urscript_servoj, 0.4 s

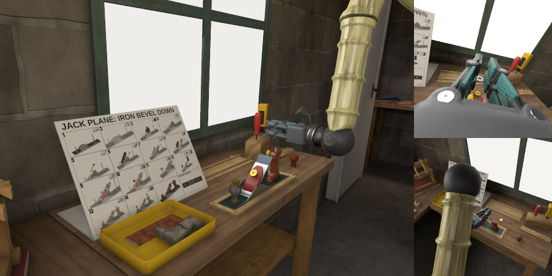R joints 132 10 10 127 -138 -93 -13, 724 -351 206, 73 -68 -5, -68 -73 0, 15. Torso joints 680. Base. Camera 773 658 426, 16 -95 -26, -98 -18 3
servoj([2.2958, 0.1707, 0.1675, 2.2252, -2.4131, -1.6169, -0.2332])
rq_move(220)
set_torso([0.680])
set_base([0.000, 0.000, 0.0000])

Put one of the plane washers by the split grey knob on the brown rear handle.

servoj([2.2926, 0.2020, 0.1140, 2.2555, -2.4483, -1.6297, -0.1971])
rq_move(234)
set_base([0.000, 0.000, -0.0001])
